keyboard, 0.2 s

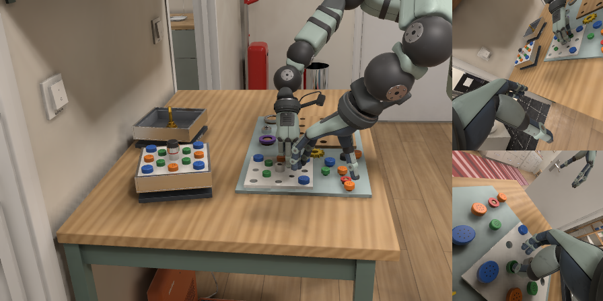R 133 521 1104, 0 100 0, -15 0 -99, 29, tips 13 18 104, 20 60 105, 5 60 105, -9 33 54. L 153 381 768, -1 100 0, 81 1 -59, 81, tips 13 10 103, 18 -89 104, 3 -89 105, -11 -90 102. Base. Camera 563, -2 40 91, 100 5 0

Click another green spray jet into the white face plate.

R> f8 x1 ring 0 0 1 L> d1
